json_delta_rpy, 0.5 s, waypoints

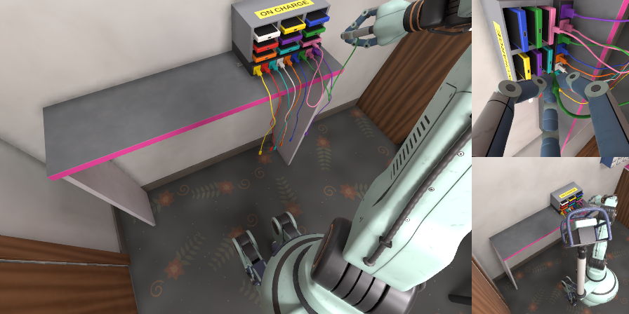R 439 -355 1025, 77 15 -62, -62 44 -65, 3, tips 0 -5 146, 8 11 147, -10 6 148. Base. Head -25 62. Camera 40 183 1389, 43 -20 -88, -42 -91 0

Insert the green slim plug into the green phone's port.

{"arm": {"position": {"x": 67.4, "y": -12.5, "z": -47.6}, "rotation": {"roll": -0.1, "pitch": -28.9, "yaw": -0.3}, "grip": 0.00, "thumb": {"thumb_x": 0.0, "thumb_y": 16.6, "thumb_z": -10.7}, "index": {"index_x": -13.1, "index_y": -15.7, "index_z": -10.2}, "middle": {"middle_x": 8.2, "middle_y": -5.3, "middle_z": -4.2}}, "base": {"forward": 0.1, "left": 0.0, "turn_left": 0.0}, "head": {"pan": 0.1, "tilt": -0.1}}
